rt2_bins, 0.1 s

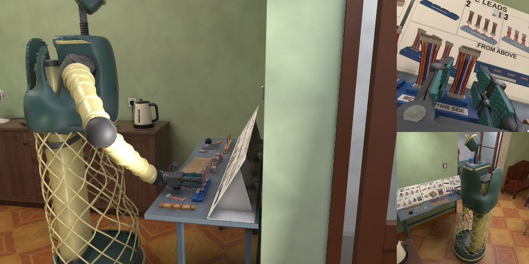R 660 -328 68, 99 -16 0, -16 -99 0, 42. Base. Camera 745 -1822 675, -5 97 -24, 100 5 -2

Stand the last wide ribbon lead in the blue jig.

0 126 128 129 128 128 128 159 128 128 128
